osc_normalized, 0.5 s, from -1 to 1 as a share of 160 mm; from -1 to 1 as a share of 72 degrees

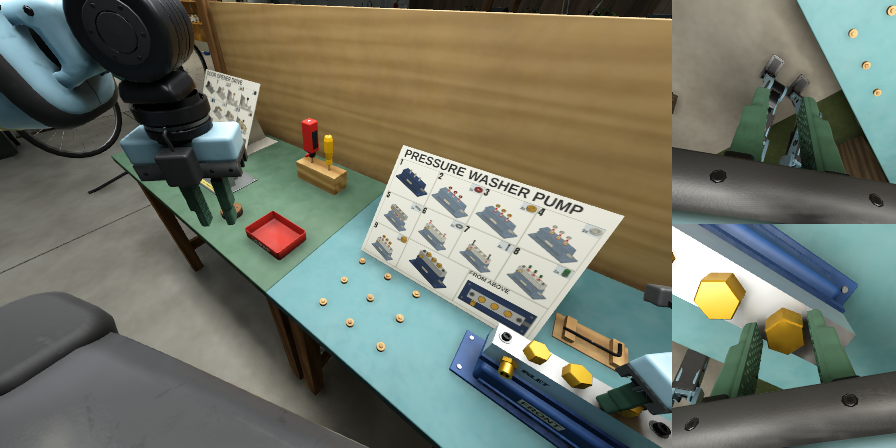R 372 -315 135, 1 0 -100, 42 -91 0, 37. L 352 275 314, -1 0 -100, 42 -91 0, 24. Base. Camera 156 28 545, 69 25 -68, 34 -94 0

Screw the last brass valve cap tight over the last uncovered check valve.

[0.000, -0.003, 0.000, -0.004, 0.001, 0.802, 0.32, 0.000, 0.000, 0.000, 0.000, 0.000, 0.000, 0.56, 0.000, 0.000, 0.000]
